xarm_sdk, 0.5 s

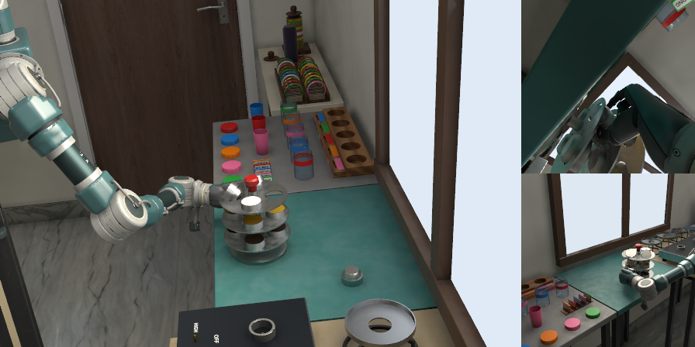R 547 -195 871, 26 -97 0, 96 26 -8, 27, tips 15 18 124, 15 74 125, 7 45 62, -11 42 56, -22 41 51. Base. Camera 125 -1631 1745, 26 85 -46, 94 -34 -9
arm.set_servo_cartesian([547.0, -195.3, 870.8, -89.5, 85.4, -164.4])
arm.set_gripper_position(236)
arm.move_thumb(15.4, 18.1, 124.5)
arm.move_index(15.4, 74.3, 125.1)
arm.move_middle(6.6, 45.2, 62.5)
arm.move_ring(-10.5, 42.2, 55.9)
arm.move_little(-22.1, 41.5, 51.0)
base.move(0.0, 0.0, 0.0)

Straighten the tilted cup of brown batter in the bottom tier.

arm.set_servo_cartesian([545.0, -195.8, 866.1, -37.5, 81.4, -104.3])
arm.set_gripper_position(98)
arm.move_thumb(15.3, 29.1, 122.2)
arm.move_index(15.9, 61.9, 123.1)
arm.move_middle(6.6, 44.4, 63.0)
arm.move_ring(-10.7, 42.4, 55.6)
arm.move_little(-21.6, 41.5, 50.9)
